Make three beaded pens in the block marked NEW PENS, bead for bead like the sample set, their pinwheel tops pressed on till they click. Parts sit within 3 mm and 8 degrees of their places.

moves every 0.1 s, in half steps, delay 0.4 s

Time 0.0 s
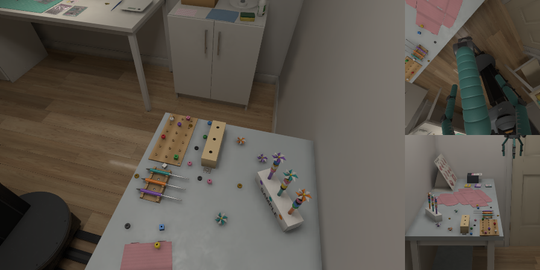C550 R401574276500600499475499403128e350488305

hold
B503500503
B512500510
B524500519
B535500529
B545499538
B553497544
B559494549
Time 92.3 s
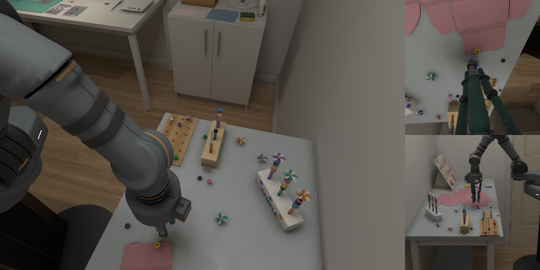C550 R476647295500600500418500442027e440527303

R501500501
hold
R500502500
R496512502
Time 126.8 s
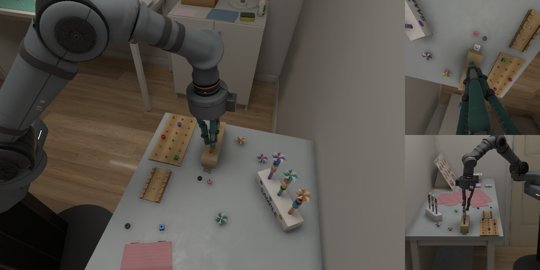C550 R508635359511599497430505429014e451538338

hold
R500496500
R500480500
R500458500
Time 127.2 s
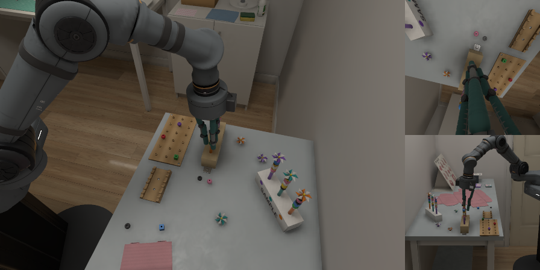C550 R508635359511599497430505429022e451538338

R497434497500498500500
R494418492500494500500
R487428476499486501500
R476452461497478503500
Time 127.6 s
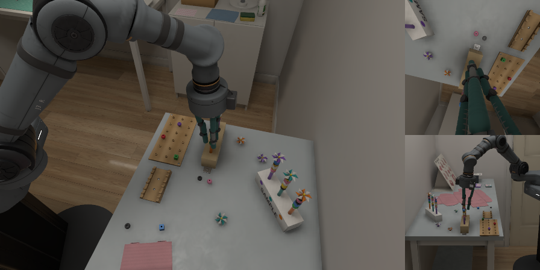C550 R508630359511599497430506429022e449536337

R468482441497464506500
R462504430496450507500
R457524423496438507500
R454538423496432507500
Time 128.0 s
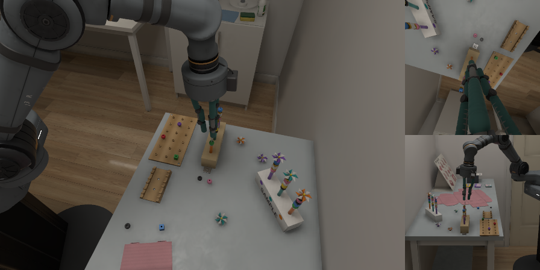C550 R505615354511599498438505422022e443530333

R457548426497432509500
R459552427499432507500
R462556430499432507500
R462558430499432507500
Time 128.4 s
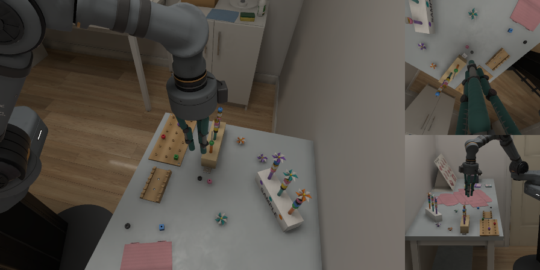C550 R497619340508600498471501404022e439527324

R460562432500434506500
R460566432502438504500
R460566432500454503500
R465562436500474503500
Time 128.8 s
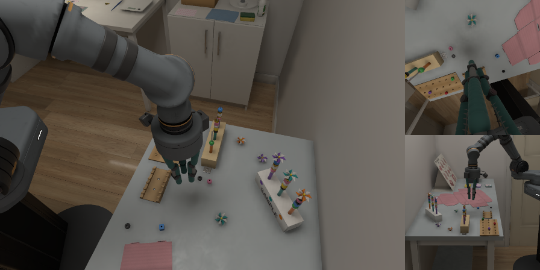C550 R487632322503600499529498404022e436527312

R472548451501488501500
R481532468
R490516485
hold
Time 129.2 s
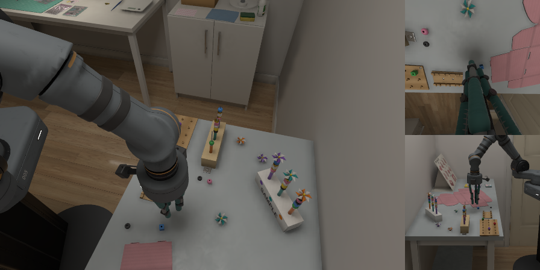C550 R479647307500600500560500420022e438530303

hold
hold
hold
R499512501
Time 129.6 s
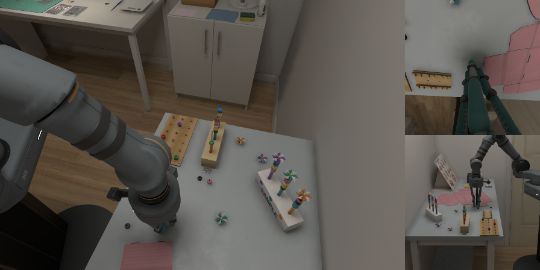C550 R476651303500600501562501421022e438532300

R496524502
R497526500
R499520499
R500512500
R499504501
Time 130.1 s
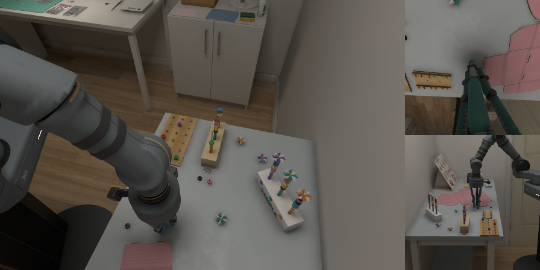C550 R476653303500600501562500421022e440533300

R500500500499500499500
R500500500499500499487
hold
hold
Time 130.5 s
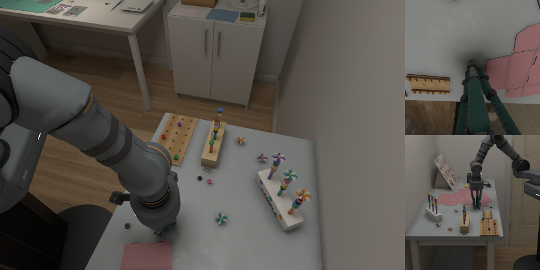C550 R476657303500600501561501421022e442534300

hold
hold
hold
R500496500
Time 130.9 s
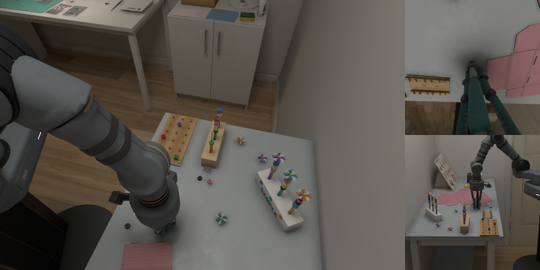C550 R476657303500600500561500421017e441534300

R503484506
R509470514
R521454533499502501500
R535442553499506501500
